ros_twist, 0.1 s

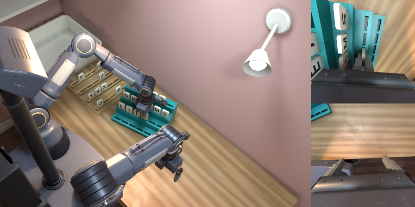R 261 -321 281, 0 0 -100, 0 -100 0, 110. L 485 -25 101, 0 0 -100, -97 -24 0, 7. Base. Camera -168 -573 1342, 48 36 -80, 66 -75 6

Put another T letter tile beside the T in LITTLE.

right_twist: {linear: {x: 0.000, y: 0.000, z: 0.000}, angular: {x: 0.00, y: 0.00, z: 0.00}}
right_gripper: {position: 0.110}
left_twist: {linear: {x: 0.000, y: 0.000, z: -0.022}, angular: {x: 0.00, y: 0.00, z: 0.00}}
left_gripper: {position: 0.000}
cmd_vel: {linear: {x: 0.000, y: 0.000}, angular: {z: 0.00}}
